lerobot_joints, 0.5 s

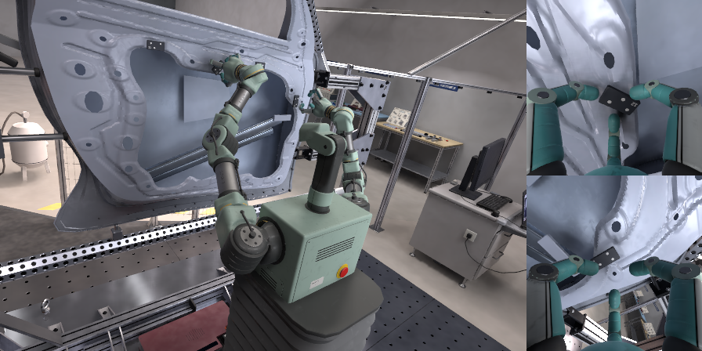R joints 76 54 -12 90 71 -73 88, 630 -503 1538, 100 0 7, -4 -87 50, 47, tips 0 -32 132, 27 15 132, -27 16 132. L joints 113 -12 -42 50 33 -89 83, 699 -53 1653, 100 0 0, 0 -27 -96, 47, tips 0 32 133, 27 -16 132, -27 -16 132. Torso joints 474. Base. Camera -467 632 1775, 70 -60 -38, -59 -79 15
{"right_j1.pos": 76.3, "right_j2.pos": 54.0, "right_j3.pos": -12.1, "right_j4.pos": 90.1, "right_j5.pos": 71.1, "right_j6.pos": -73.3, "right_j7.pos": 88.4, "right_grip.pos": 33, "right_thumb_x.pos": 0.0, "right_thumb_y.pos": -31.9, "right_thumb_z.pos": 132.5, "right_index_x.pos": 26.8, "right_index_y.pos": 15.5, "right_index_z.pos": 132.2, "right_middle_x.pos": -27.2, "right_middle_y.pos": 16.2, "right_middle_z.pos": 132.3, "left_j1.pos": 113.1, "left_j2.pos": -12.1, "left_j3.pos": -42.0, "left_j4.pos": 50.0, "left_j5.pos": 33.4, "left_j6.pos": -89.5, "left_j7.pos": 83.4, "left_grip.pos": 33, "left_thumb_x.pos": 0.0, "left_thumb_y.pos": 31.6, "left_thumb_z.pos": 132.8, "left_index_x.pos": 26.9, "left_index_y.pos": -15.9, "left_index_z.pos": 132.4, "left_middle_x.pos": -27.0, "left_middle_y.pos": -15.9, "left_middle_z.pos": 132.4, "t1.pos": 473.8, "forward.pos": 0.0, "left.pos": 0.0, "turn_left.pos": 0.0}

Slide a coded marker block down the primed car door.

{"right_j1.pos": 76.3, "right_j2.pos": 53.9, "right_j3.pos": -12.1, "right_j4.pos": 89.8, "right_j5.pos": 71.0, "right_j6.pos": -73.2, "right_j7.pos": 88.2, "right_grip.pos": 33, "right_thumb_x.pos": 0.0, "right_thumb_y.pos": -32.0, "right_thumb_z.pos": 132.5, "right_index_x.pos": 27.1, "right_index_y.pos": 15.1, "right_index_z.pos": 132.3, "right_middle_x.pos": -27.3, "right_middle_y.pos": 16.2, "right_middle_z.pos": 132.2, "left_j1.pos": 113.4, "left_j2.pos": -12.4, "left_j3.pos": -42.4, "left_j4.pos": 48.1, "left_j5.pos": 32.9, "left_j6.pos": -87.3, "left_j7.pos": 82.7, "left_grip.pos": 31, "left_thumb_x.pos": 0.0, "left_thumb_y.pos": 29.4, "left_thumb_z.pos": 132.5, "left_index_x.pos": 24.9, "left_index_y.pos": -14.4, "left_index_z.pos": 132.4, "left_middle_x.pos": -25.0, "left_middle_y.pos": -14.4, "left_middle_z.pos": 132.4, "t1.pos": 473.8, "forward.pos": 0.0, "left.pos": 0.0, "turn_left.pos": 0.0}
